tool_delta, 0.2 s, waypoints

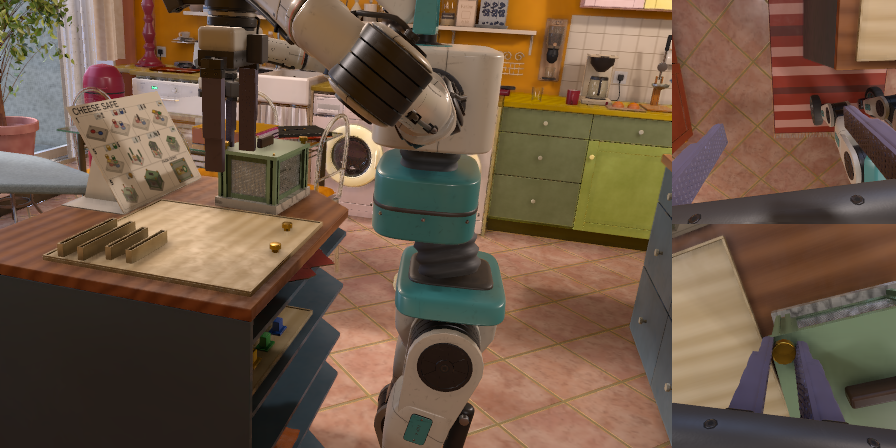R -272 325 1587, 0 100 0, 68 0 74, 24. L -134 185 846, 0 100 0, 16 0 99, 128. Base. Camera 1356, 2 32 95, 100 -5 0

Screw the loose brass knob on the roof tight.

R500500500500500554497 L500500500 B500500500
